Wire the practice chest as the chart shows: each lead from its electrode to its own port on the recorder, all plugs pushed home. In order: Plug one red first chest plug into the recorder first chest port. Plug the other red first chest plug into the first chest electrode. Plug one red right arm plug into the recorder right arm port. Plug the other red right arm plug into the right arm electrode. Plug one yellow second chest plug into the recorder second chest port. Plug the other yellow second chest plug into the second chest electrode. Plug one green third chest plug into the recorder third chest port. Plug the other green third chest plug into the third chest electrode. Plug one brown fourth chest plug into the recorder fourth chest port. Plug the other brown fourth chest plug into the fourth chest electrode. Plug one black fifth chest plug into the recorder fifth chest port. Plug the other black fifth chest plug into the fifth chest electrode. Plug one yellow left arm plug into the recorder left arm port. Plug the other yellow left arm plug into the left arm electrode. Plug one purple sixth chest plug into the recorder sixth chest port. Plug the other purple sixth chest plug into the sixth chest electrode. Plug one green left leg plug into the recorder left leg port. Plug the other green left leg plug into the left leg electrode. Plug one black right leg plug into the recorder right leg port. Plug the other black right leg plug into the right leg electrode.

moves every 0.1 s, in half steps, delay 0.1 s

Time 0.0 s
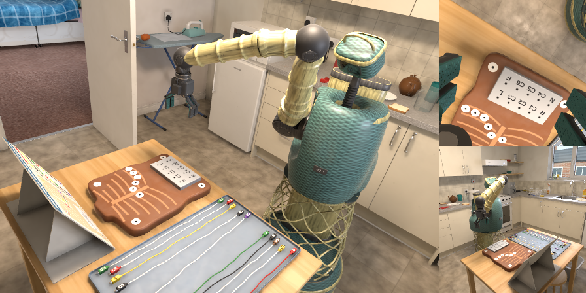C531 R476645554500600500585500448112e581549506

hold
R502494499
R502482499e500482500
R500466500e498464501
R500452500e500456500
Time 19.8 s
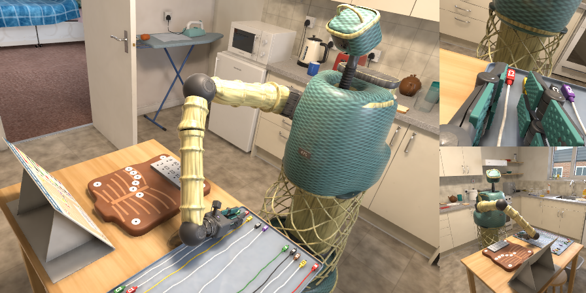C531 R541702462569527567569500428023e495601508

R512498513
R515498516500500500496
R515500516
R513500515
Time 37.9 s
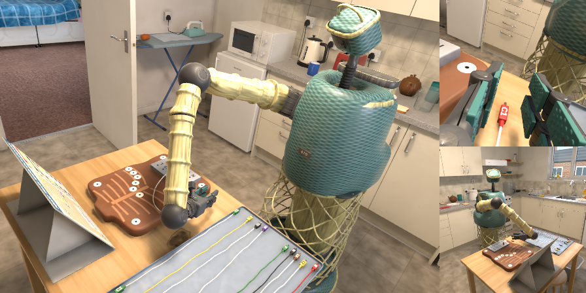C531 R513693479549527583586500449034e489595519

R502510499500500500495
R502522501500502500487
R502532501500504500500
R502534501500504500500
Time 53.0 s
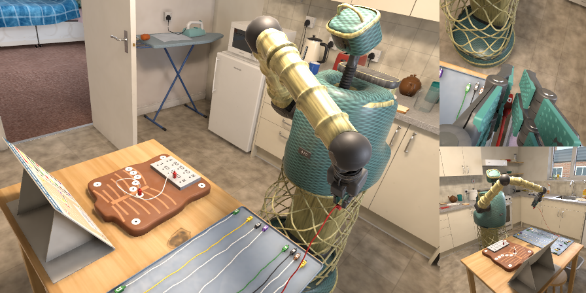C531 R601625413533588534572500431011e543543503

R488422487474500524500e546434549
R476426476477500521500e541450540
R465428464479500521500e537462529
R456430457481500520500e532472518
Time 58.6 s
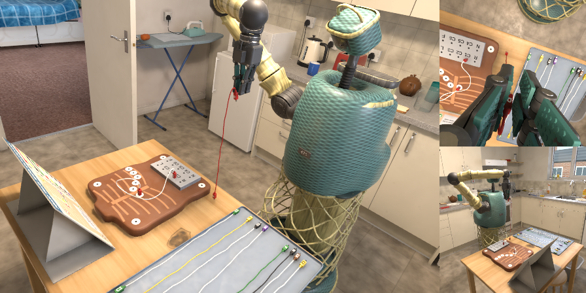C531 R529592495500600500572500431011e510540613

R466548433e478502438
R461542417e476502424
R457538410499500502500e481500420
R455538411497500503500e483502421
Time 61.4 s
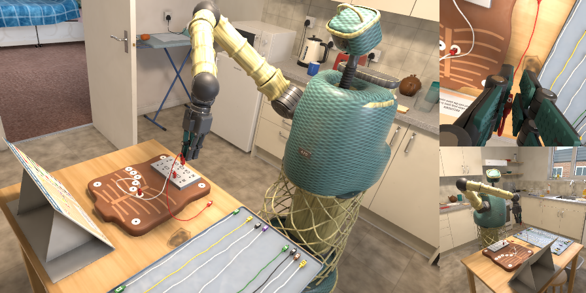C531 R491645473486598485573500431011e493554596

R486566581497500503500
R487566577495500506500e491538576
R490566572495500506500e491542569
R490566567497500505500e492542565
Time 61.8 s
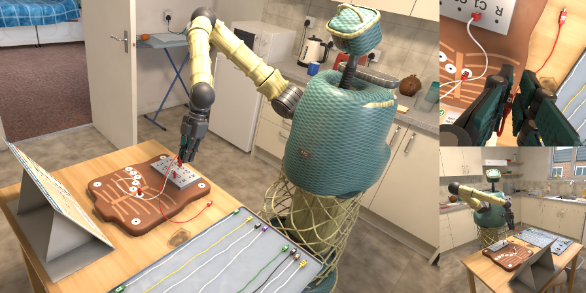C531 R487662492483597481573499431011e491563613

R490562559497500505500e493540556
R494554550497500503500e495538547
R496540537499500502500e495528535
R497526524499500502500
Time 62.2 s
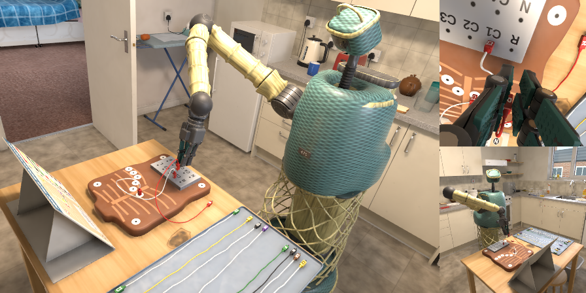C531 R486672501481596479573500431011e490571624

R498514509
R501504502
hold
hold
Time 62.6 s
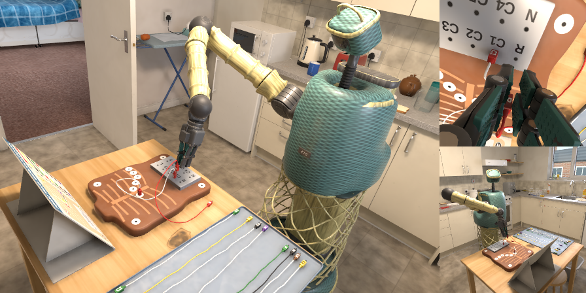C531 R486674502480596479573500431011e490572625

hold
hold
R499498498
hold
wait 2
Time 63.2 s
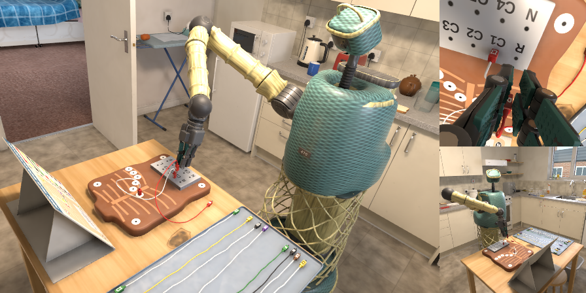C531 R485674502480596479573500431011e490572625

R505510503
R510524507
R515540514
R518550518
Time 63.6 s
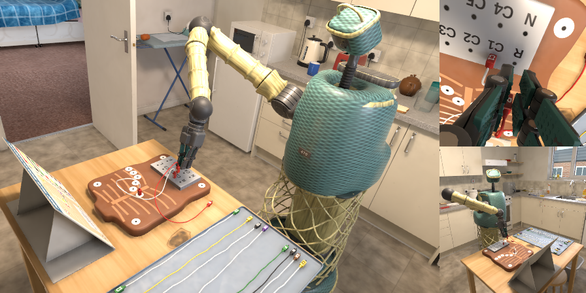C531 R488680504480596479573500431011e489573625

R515546514e489522499
R510538507e489520497
R507530502
R502524501
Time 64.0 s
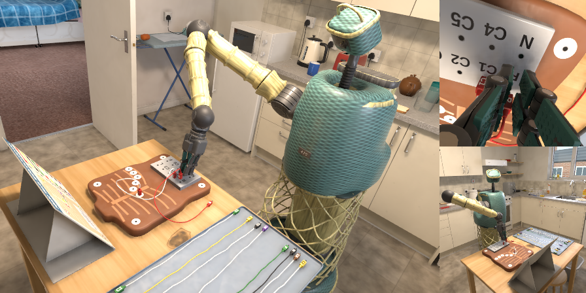C531 R489688506480596479573500431011e487577624

R500518500
R502514499
hold
hold
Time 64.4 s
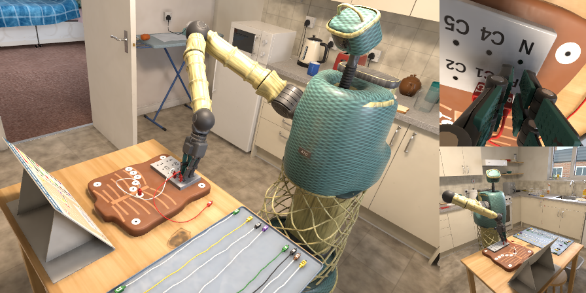C531 R489689506479595478573500431011e486577623

R500508500
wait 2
R500502500
R500498500501500498510
R500498500501500498507
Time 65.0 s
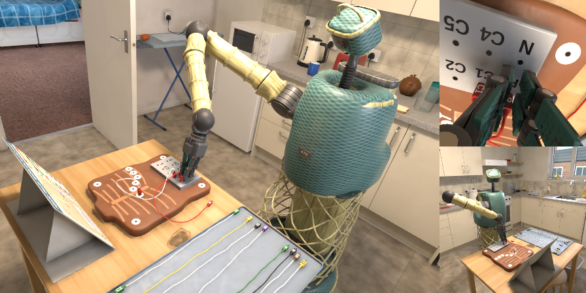C531 R489689506480596478573500431011e486577623

hold
hold
hold
R499498496505500496500
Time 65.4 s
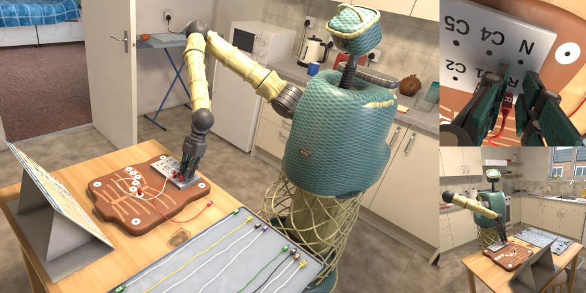C531 R489689506481596479573500431018e486577623

R496498495510500493500
R493496490517500487500
R488494489520500482500
R490494488516500483500e491494463
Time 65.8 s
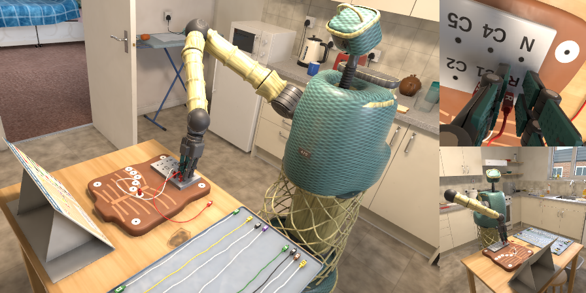C531 R488689504490599490573500431018e485573615

R494498493511500488500e493502475
R497500497507500494500
hold
hold
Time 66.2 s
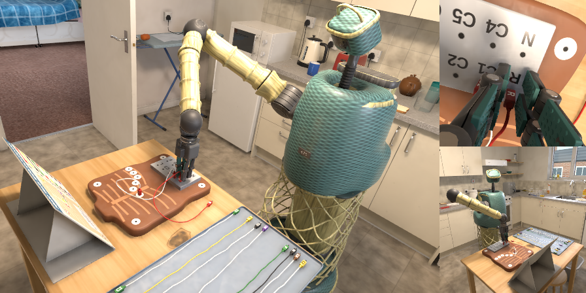C531 R487688503495600495573500431018e484574612

R502498499500500500482
hold
hold
hold
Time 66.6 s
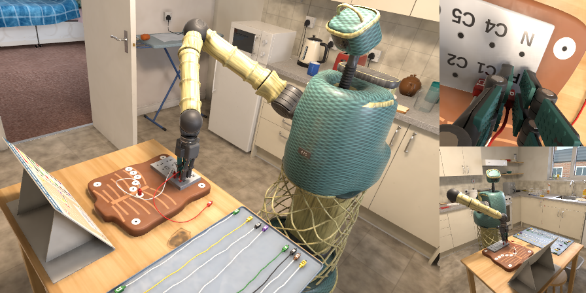C531 R487688503496600495573500431011e484573612

R500500500
R500506500
R500512500
R500522500
R500534500
R500538500
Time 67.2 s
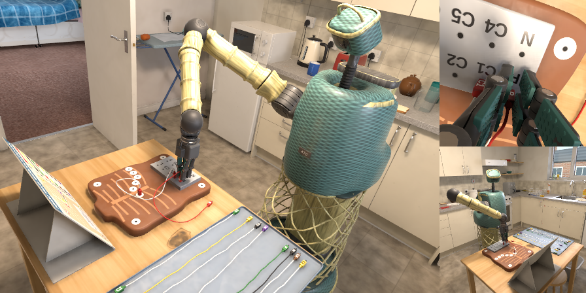C531 R487689503495600494573500431011e484574611

R500534500
R500526500
R500516500e494512495
R500508500
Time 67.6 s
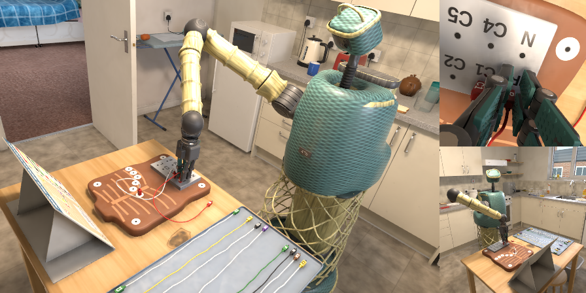C531 R487690503494600494573500431011e484574611

R500502500
R500500500
hold
hold
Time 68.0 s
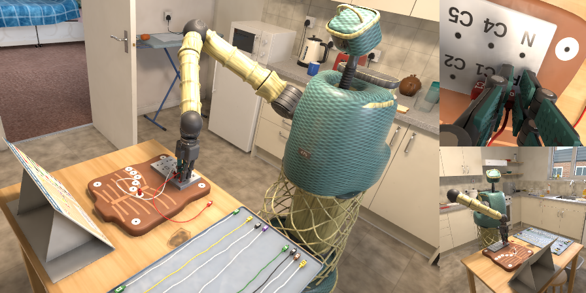C531 R487690503495600495573500431011e484574611

hold
R500500500500500500510
R500500500500500500508
hold
R502500499
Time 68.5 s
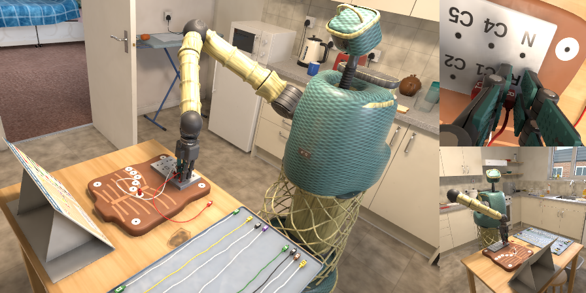C531 R487690503495600495573500431019e484574611

R502498499
R502488499
R502476501
R506458500505500494500e508488506
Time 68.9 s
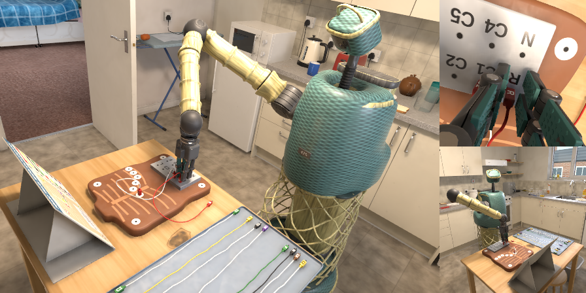C531 R487688504495600495573500431019e485573612

R508444498512498490500e507482496
R508440493518496484500e505478476
R511440488525494478500e502478456
R513446486528492475500
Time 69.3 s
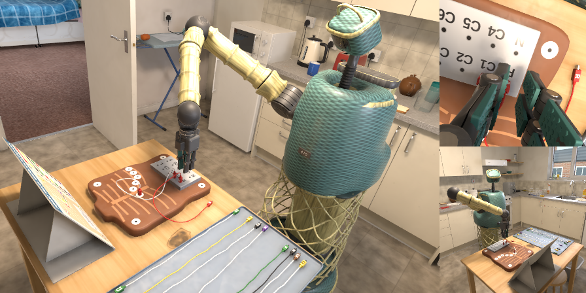C531 R489675503506600507574500433019e486569608

R513454482530492475503
R521474477530492475500
R525492472530492475503
R528512469532492474500e482514395
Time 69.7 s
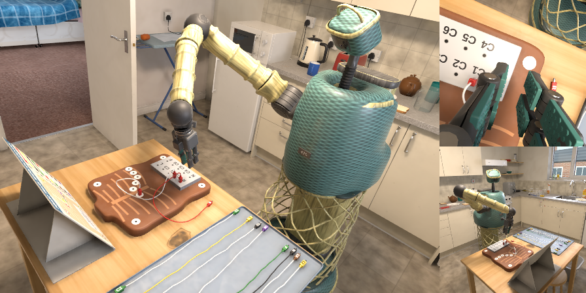C531 R494669497525591532579500438025e485566591

R530520466533492476500e483522392
R532526466531492477500e487528391
R532526468531494477504e492532392
R532526468531494478500e496536393
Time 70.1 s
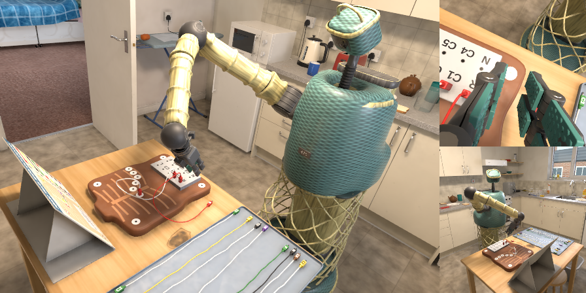C531 R500674490538575554582500443029e482571567

R532528466531492478500e498542392
R534528465531492478500e501548396
R534528465532492480504e505552396
R532532468532494480500e513550394
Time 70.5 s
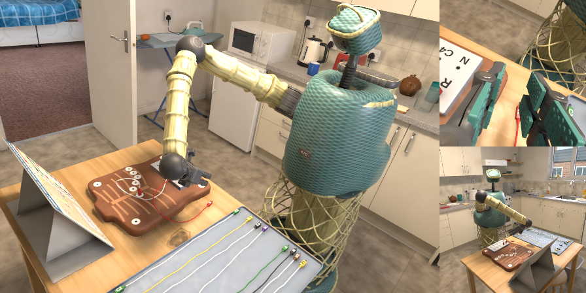C531 R506680483543557570585500447033e483581544

R530536473532494480500e528538388
R524544481530496483500e532536395
R518550491527496484500e531536408
R510544499518498489500e520534438
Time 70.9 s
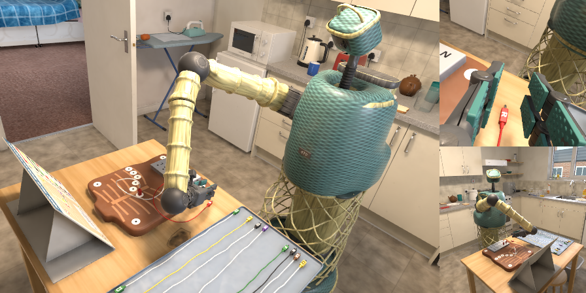C531 R512689479547533582587500450033e489590522

R505532503511500495500
R502516506506500498500
hold
R500500500
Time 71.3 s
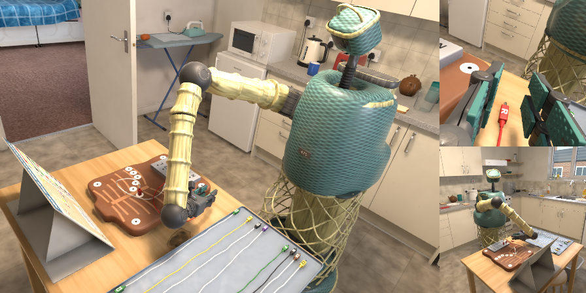C531 R512693480548527583587500450033e490594518

hold
R502502499500500500496
R502510499
R502518499500500500490
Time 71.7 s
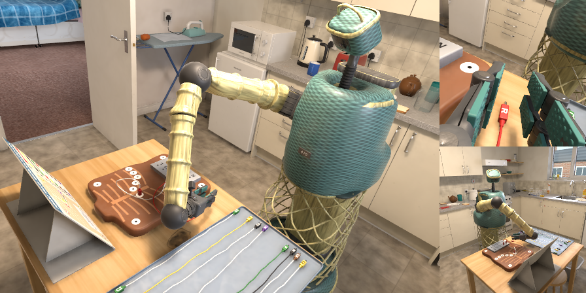C531 R512694480548528583587500450029e490595518

R504530501500502500500
R504536501
R504532501
R504526501
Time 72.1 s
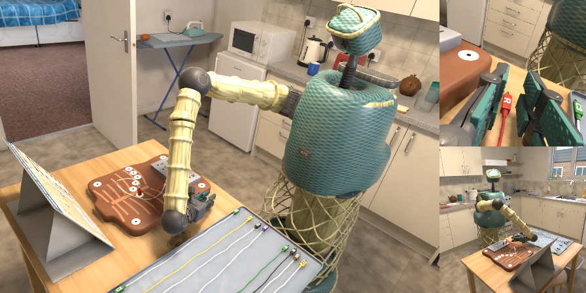C531 R513702480549527583586500449021e490599516

R503518503
R501512502
hold
hold
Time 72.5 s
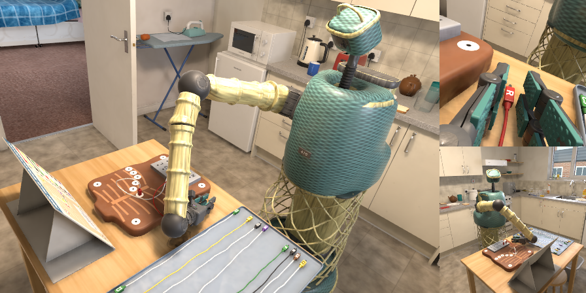C531 R513704480549527583586500450021e489601515

R500504500500500500490
R500504500498500501490
R500504500498500501484
hold
